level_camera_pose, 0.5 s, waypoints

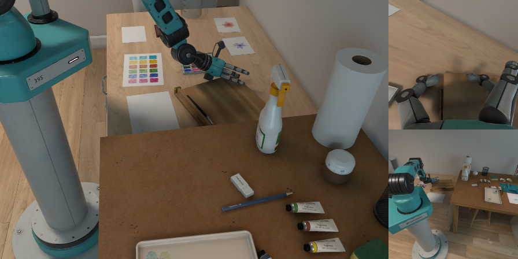R 165 754 1130, 84 51 18, 41 -39 -83, 46, tips 0 -31 107, 19 86 109, 0 30 109, -19 86 109. Camera 781, 1 67 74, 100 -2 0
R541689533584551518541461417046t500500500i500500500m500500500r500500500

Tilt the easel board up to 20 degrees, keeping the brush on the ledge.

R542691532584551518541461417046
